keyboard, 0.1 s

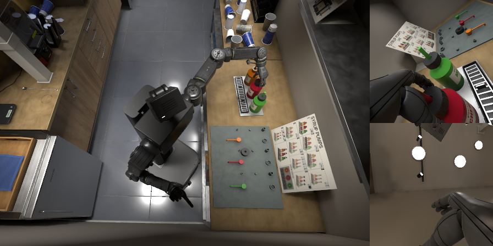R -6 903 40, 55 -57 -61, -45 -82 35, 81, tips 13 -10 103, 18 89 104, 3 90 105, -11 90 102, -24 88 86. L 492 1103 823, 0 100 0, -42 0 91, 74, tips 13 6 105, 20 -79 107, 5 -83 106, -8 -34 55, -18 -33 50. Base. Camera 1275, -1 91 42, 100 1 0

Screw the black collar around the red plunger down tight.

L> r1 q10 index 0 -2 -1 middle 0 -3 0
